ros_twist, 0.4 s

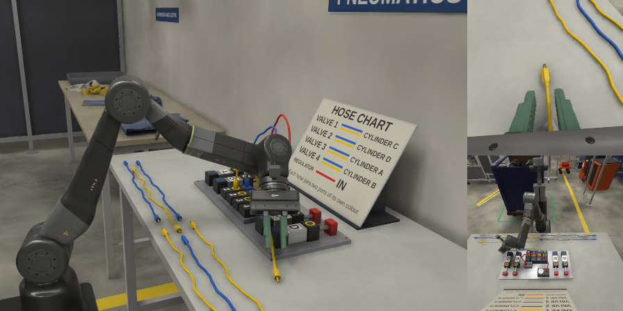R 535 -301 56, -24 -59 -77, -93 38 1, 24. Base. Camera 69 -1106 551, 39 87 -30, 92 -40 2

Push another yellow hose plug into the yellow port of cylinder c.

twist: {linear: {x: -0.035, y: -0.063, z: -0.028}, angular: {x: 0.15, y: -0.09, z: 0.13}}
gripper: {position: 0.024}
cmd_vel: {linear: {x: 0.000, y: 0.000}, angular: {z: 0.000}}
